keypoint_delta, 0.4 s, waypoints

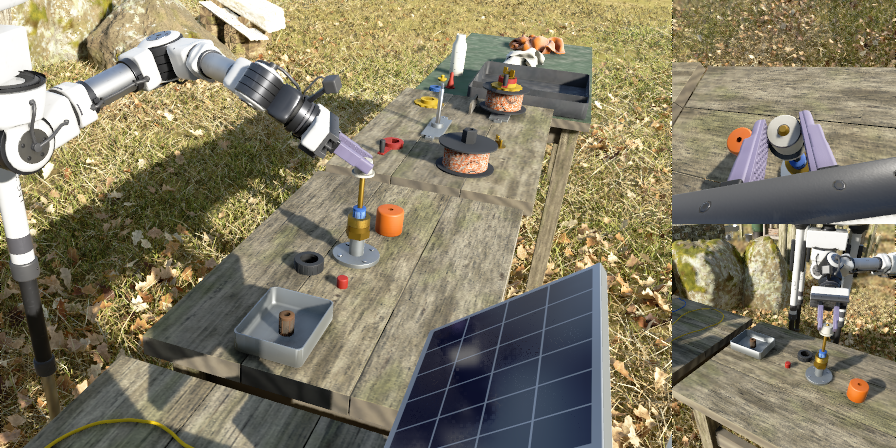R 75 418 1075, 83 55 1, 0 1 -100, 31. Camera 612, 3 45 89, 100 -6 0

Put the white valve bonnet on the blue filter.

R499564500500500495500500507
